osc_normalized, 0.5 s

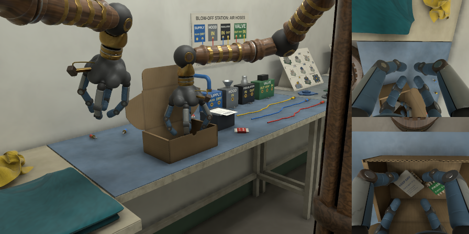R 561 -35 64, 0 -1 -100, 71 71 -1, 84, tips 0 -52 179, 51 0 179, 0 52 179, -51 0 179. L 573 305 214, 40 5 -91, 61 73 31, 32, tips 0 26 179, 25 0 179, 0 -26 179, -26 0 179. Base. Camera -273 712 436, 74 -61 -27, -65 -76 -4

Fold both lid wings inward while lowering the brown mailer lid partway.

[-0.037, -0.002, 0.432, 0.000, 0.000, 0.000, 0.14, 0.000, 0.000, 0.000, 0.000, 0.000, 0.000, 0.000, 0.000, 0.000, 0.000, 0.000, 0.000, 0.000, 0.000, 0.000, 0.000, 0.000, 0.000, 0.67, 0.000, 0.000, 0.000, 0.000, 0.000, 0.000, 0.000, 0.000, 0.000, 0.000, 0.000, 0.000, 0.000, 0.000, 0.000]
